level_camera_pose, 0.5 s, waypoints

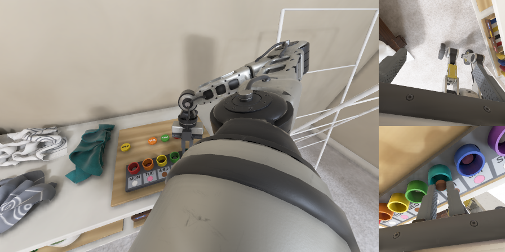R -9 424 309, -2 97 -26, 100 0 -8, 17. L -403 186 -198, 0 100 0, 40 0 91, 110. Base. Head -66 43. Camera 492, 0 68 73, 100 0 0
R498606327498597474600500492017 L399547200500600500540500591110 B500500500 E500500

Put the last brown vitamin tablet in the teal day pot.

R498607328498596473600500492032 B501500499 E501500
